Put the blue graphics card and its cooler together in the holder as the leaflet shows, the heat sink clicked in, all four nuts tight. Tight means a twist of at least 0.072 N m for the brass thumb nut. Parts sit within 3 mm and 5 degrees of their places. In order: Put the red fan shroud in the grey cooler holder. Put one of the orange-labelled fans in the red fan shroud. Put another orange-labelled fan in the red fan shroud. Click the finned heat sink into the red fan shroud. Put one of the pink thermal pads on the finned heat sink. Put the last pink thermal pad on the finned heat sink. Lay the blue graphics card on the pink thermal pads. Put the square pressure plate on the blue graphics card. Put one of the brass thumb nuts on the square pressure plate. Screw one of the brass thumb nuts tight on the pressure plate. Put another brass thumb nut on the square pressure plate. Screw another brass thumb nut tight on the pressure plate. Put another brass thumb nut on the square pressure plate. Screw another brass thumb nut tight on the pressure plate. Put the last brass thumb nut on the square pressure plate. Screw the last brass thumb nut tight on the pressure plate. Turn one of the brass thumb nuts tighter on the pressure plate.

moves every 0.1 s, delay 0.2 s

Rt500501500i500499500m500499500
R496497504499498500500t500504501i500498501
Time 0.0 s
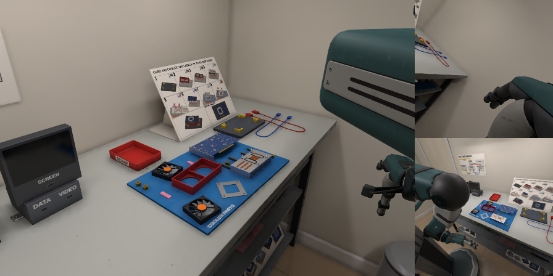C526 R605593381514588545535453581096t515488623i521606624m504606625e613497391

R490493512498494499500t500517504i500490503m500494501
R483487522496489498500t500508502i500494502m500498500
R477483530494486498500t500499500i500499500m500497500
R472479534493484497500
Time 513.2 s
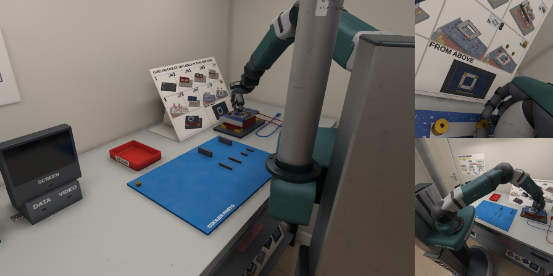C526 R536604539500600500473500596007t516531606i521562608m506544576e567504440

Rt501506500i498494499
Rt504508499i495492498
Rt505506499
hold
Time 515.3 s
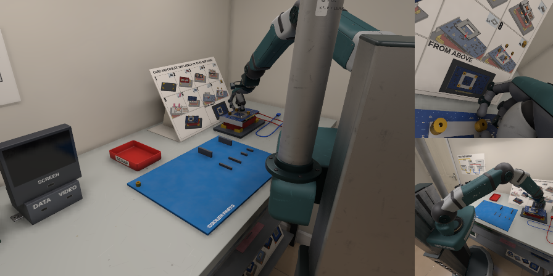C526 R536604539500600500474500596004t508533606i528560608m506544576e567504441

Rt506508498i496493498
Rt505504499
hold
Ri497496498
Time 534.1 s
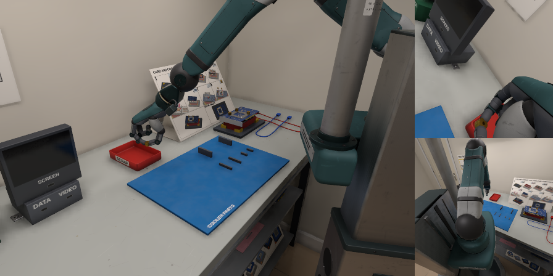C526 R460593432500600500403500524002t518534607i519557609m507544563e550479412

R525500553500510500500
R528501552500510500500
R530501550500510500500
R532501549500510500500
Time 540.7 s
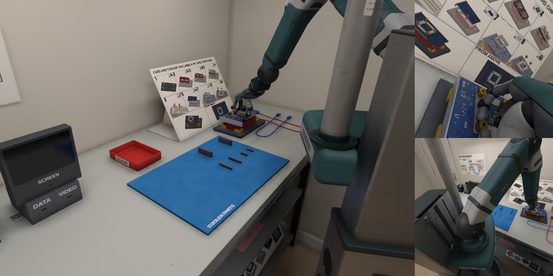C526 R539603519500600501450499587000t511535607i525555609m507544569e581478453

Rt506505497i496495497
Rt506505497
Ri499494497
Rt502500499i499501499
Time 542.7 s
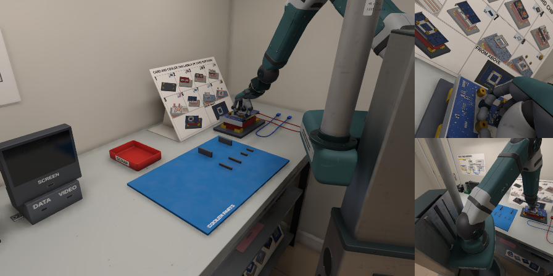C526 R539604519500600501450499587000t512535607i524556609m507544570e581478453

Rt506505497i497495497
hold
R500500500t503500499i499500499
Rt502499499i500502499
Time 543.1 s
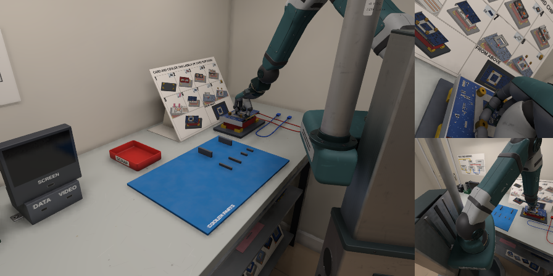C526 R539604519500600501450499587002t517534607i519557609m507544570e581478453

Rt501498499i499504499
Rt499498500i501503500
Rt495499500i505502500
Rt491501500i509499500
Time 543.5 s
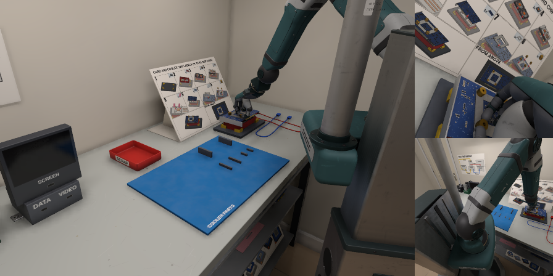C526 R539604519500600501450499587005t519532606i518560608m507544570e581478453

Rt490502500i509496500
Rt493503500i505495500
Rt498505499i500494499
Rt503507499i496493498
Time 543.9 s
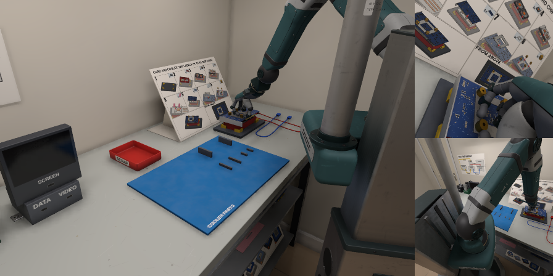C526 R539604519500600501450499587004t509533606i528559609m507544570e581478453

Rt505507499i495493498
Rt505504499
Ri497496498
Rt506504498i497496497
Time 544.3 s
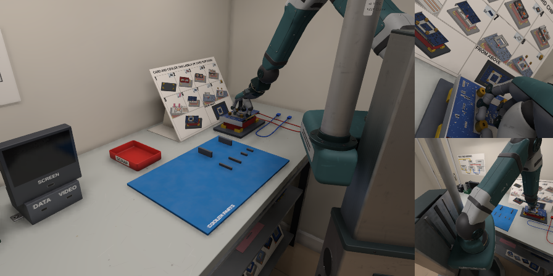C526 R539603519500600501450499587000t509536607i526554609m507544570e581478453

R501501500t506504498
Rt507504498i496496497
R500501500t507504497
Rt506505497i496495497
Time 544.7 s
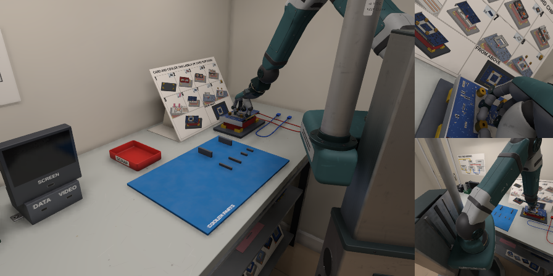C526 R539603519500600501450499587000t512535607i524556609m507544570e581478453

Rt505506497
Rt504506497
Rt502500499i499501499
Rt502498499i500504499
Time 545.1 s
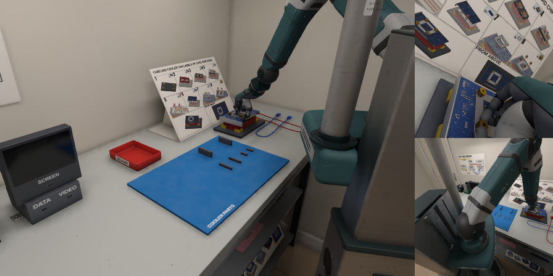C526 R539604519500600501450499587002t517534607i518557609m507544570e581478453

Rt501498499
Rt497499500i503503500
Rt492500500i507500500
Rt489502500i509497500
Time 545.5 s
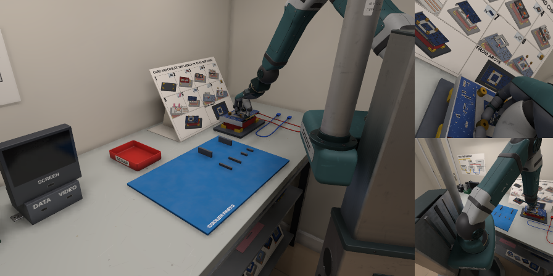C526 R539604519500600501450499587006t519532606i518560608m507544570e581478453

Ri507496500
Rt497504500i503495500
Rt502506499i498494498
R501500500t505508499i495492498
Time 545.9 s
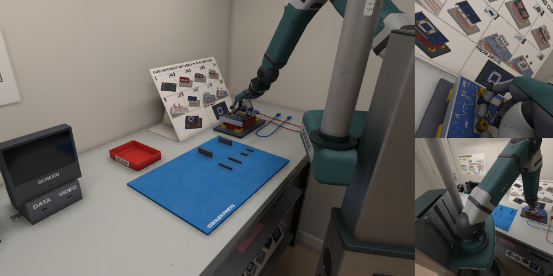C526 R539604519500600501450499587003t508533606i528558609m507544570e581478453

Rt506505499
hold
Ri497496497
Rt505504497i496496497
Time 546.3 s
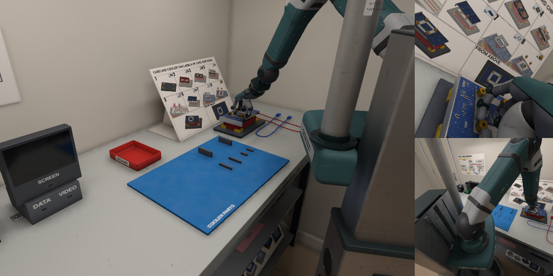C526 R539603519500600501450499587000t510536607i525554609m507544570e581478453

Rt506504497
Rt506504497i496496497
Rt506505497i497495497
Rt506505497
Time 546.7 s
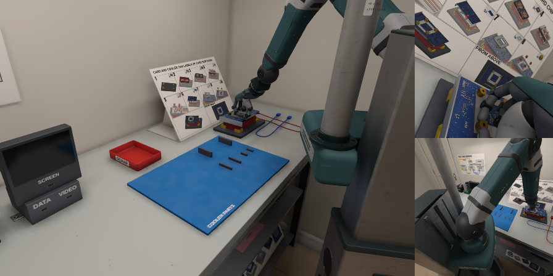C526 R539604519500600501450499587001t513534607i522556609m507544570e581478453

hold
R500500500t502500500i499500500
Rt501499499i499503499
Rt501498499i499504499
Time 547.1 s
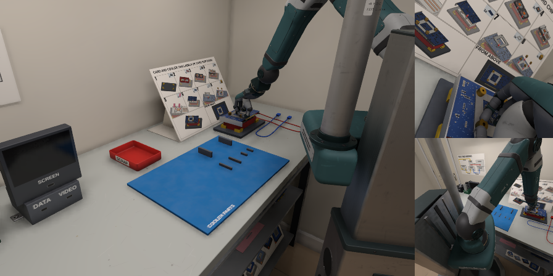C526 R539604519500600501450499587002t518534607i519557609m507544570e581478453

Rt499498499i502503499
Rt494499500i505501500
Rt490501500i508498500
Rt490502500i508496500
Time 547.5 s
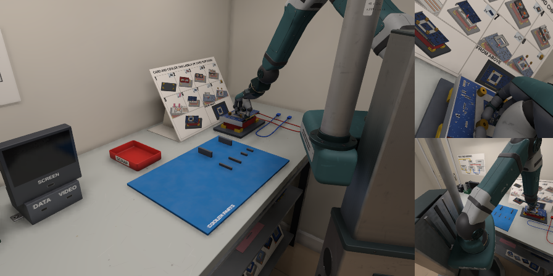C526 R539604519500600501450499587006t518531606i519561608m507544570e581478453

Rt494503500i504496500
Rt500505500i500494499
Rt504507499i496493498
Rt506507499i496493498
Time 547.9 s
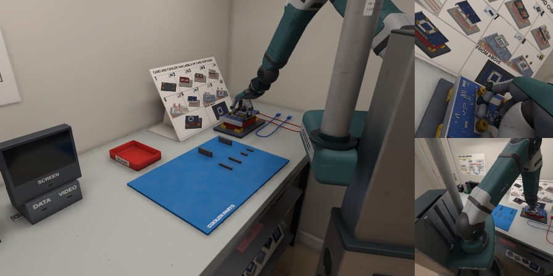C526 R539604519500600501450499587002t507534606i528557608m507544570e581478453

Rt505504499
Rt505504498i497496498
Rt506504498
Rt506504497i496496497
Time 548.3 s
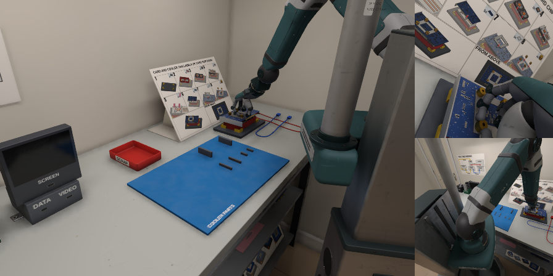C526 R539603519500600501450499587000t510536607i526554609m507544570e581478453

Rt507504497i496496497
Rt507505497i496496497
Rt506505497i497495497
Rt505506497
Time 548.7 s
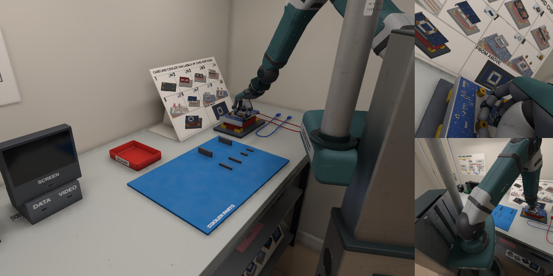C526 R539604519500600501450499587001t514534607i522556609m507544570e581478453

hold
Rt502499499i499502499
Rt502498499i499504499
Rt500498500i500504500
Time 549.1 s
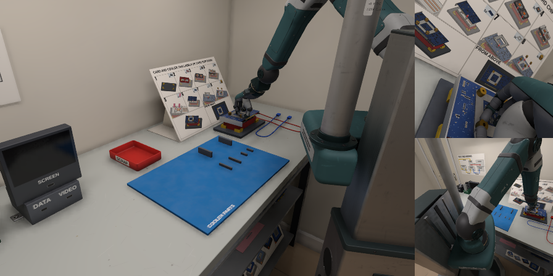C526 R539604519500600501450499587002t518534607i519557609m507544570e581478453

Rt496499500i504502500
Rt491500500i508499500
Rt489502500i509497500
Rt492503500i506496500
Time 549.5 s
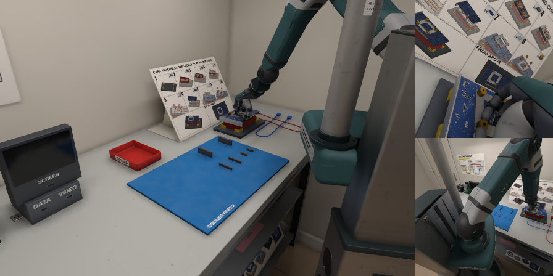C526 R539604519500600501450499587006t516532606i520561609m507544570e581478453

Rt498504500i501495500
Rt503506499i497493498
Rt505507498i495492497
Rt505505499
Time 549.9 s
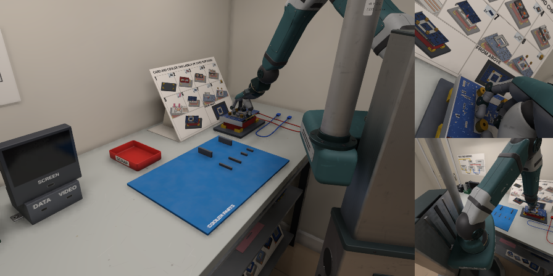C526 R539604519500600501450499587000t508535607i527556609m507544570e581478453

Rt505504499i497496498
Rt506504498
Ri497496497
Rt506504497i496496497
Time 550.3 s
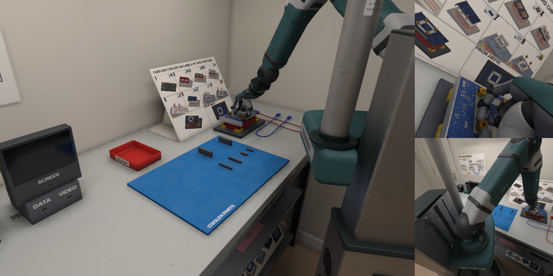C526 R539604519500600501450499587000t510536607i525555609m507544570e581478453

Rt507504497i496496497
Rt507505497
Ri498495497
Rt505506497
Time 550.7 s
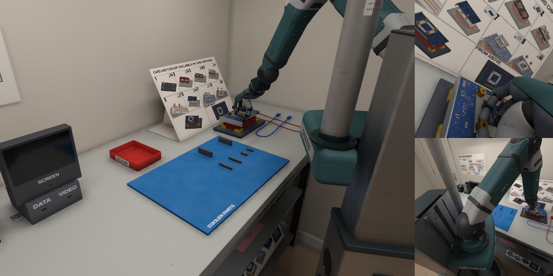C526 R539604519500600501450499587001t514534607i521557609m507544570e581478453

Rt502500499i498501499
Rt502498499i499504499
hold
Rt498498500i503503500
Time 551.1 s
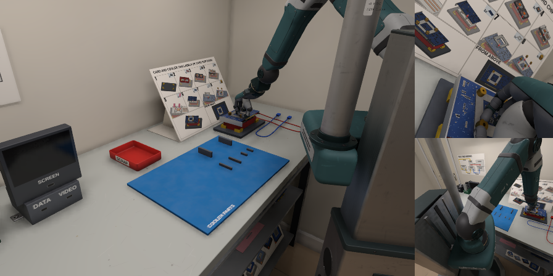C526 R539604519500600501450499587003t518533607i518558609m507544570e581478453

Rt493500500i506500500
Rt489501500i509497500
Rt490502500i507496500
Rt495503500i503495500
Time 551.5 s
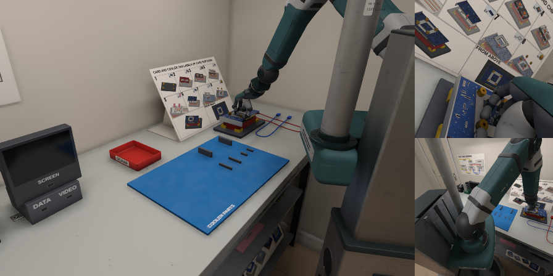C526 R539604519500600501450499587006t514532606i522561608m507544570e581478453

Rt501506500i499494499
Rt505508499i496493498
R501500500t506506499i496494498
hold
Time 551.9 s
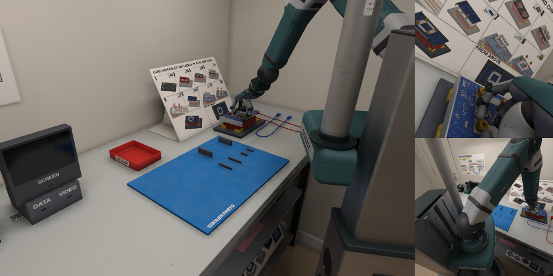C526 R539604519500600501450499587000t508536606i527554608m507544570e581478453

Rt506504498
Ri496496497
Rt506504497
Rt506504497i495496497
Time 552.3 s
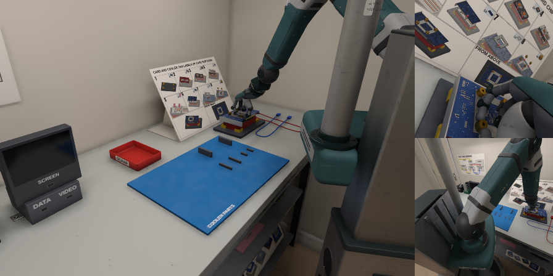C526 R539604519500600501450499587000t511536607i525555609m507544570e581478453

Rt506505497
Rt506505497i497495497
hold
R500500500t502500499i499500499
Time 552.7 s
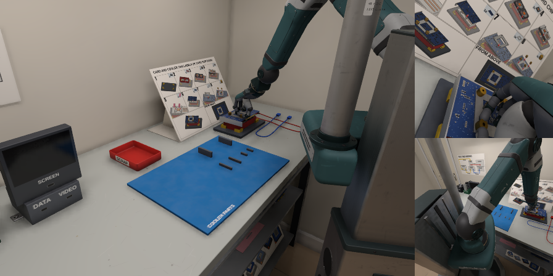C526 R539604519500600501450499587002t515534607i520557609m507544570e581478453

Rt502499499i500502499
Rt501498500i499504500
Rt499498500i501503500
Rt495499500i505501500
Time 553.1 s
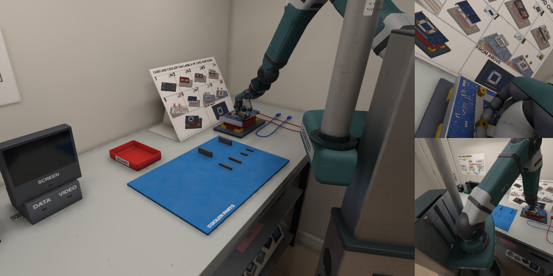C526 R539604519500600501450499587004t518533606i518559609m507544570e581478453

Rt491501500i509498500
Rt490502500i509496500
Rt493503500i505496500
Rt499505499i500495499
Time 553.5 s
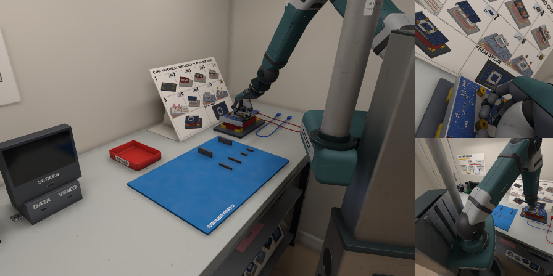C526 R539604519500600501450499587005t512532607i525560609m507544570e581478453

Rt503507499i496493498
Rt505507498i495493497
Rt505504499
Ri497495498
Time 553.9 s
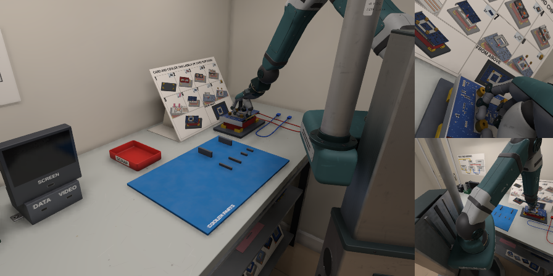C526 R539604519500600501450499587000t509537606i526554608m507544570e581478453

Rt506504498i497495497
hold
Rt507504497i496496497
Rt507504497i496496497
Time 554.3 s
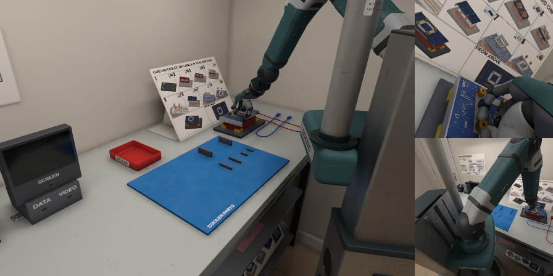C526 R539604519500600501450499587000t511535607i524555609m507544570e581478453

Rt507505497i496495497
hold
Rt504506497i499494497
Rt502499499i500501499
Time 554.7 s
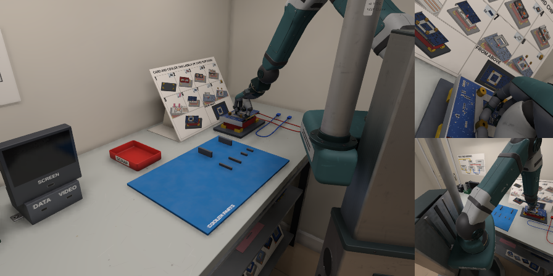C526 R539604519500600501450499587002t516534607i519557609m507544570e581478453

Rt502498499i500504499
Rt501498499
Rt497499500i503503500
Rt492500500i507500500
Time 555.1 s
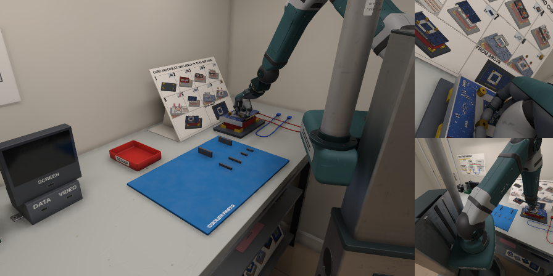C526 R539604519500600501450499587005t519532606i518559608m507544570e581478453

Rt489502500i509497500
Ri507496500
Rt496504500i502495500
Rt502506500i498493499
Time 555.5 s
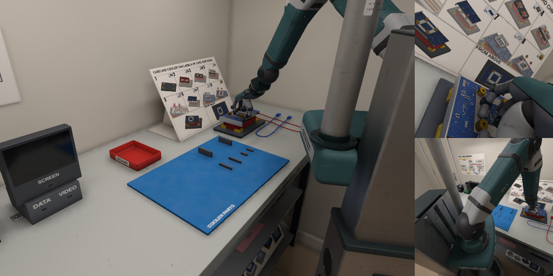C526 R539604519500600501450499587004t510533606i526559608m507544570e581478453

Rt505508499i496492498
Rt506505499i496494498
hold
Rt505504498i496496497
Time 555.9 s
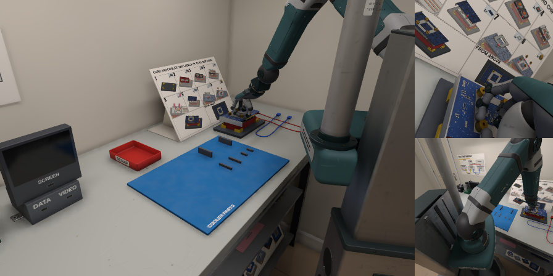C526 R539604519500600501450499587000t509537607i526554609m507544570e581478453

Rt506504498i496496497
Rt506504497i496496497
Rt507504497
Ri497495497
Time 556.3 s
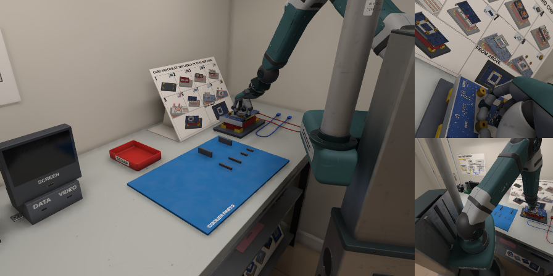C526 R539604519500600501450499587000t512535607i524556609m507544570e581478453

Rt506505497
hold
Rt502500499i498500499
Rt502499499i499503499
